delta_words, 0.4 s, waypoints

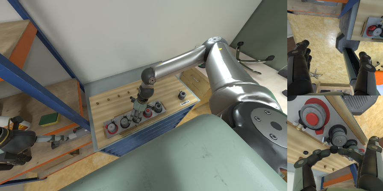R -44 594 292, -25 97 0, -23 -6 -97, 17, tips 0 -20 129, 23 91 138, 0 14 131, -23 89 139. L -408 445 56, 0 100 0, 90 0 43, 126, tips 0 76 145, 23 -74 147, 0 -74 147, -23 -74 147. Base. Camera 1550, 0 81 58, 100 0 0

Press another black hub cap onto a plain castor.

R left 5 down 3 near 18 tipaway 0 close 15t500502498i500504497m500496498r500500500 L right 0 tipaway 0
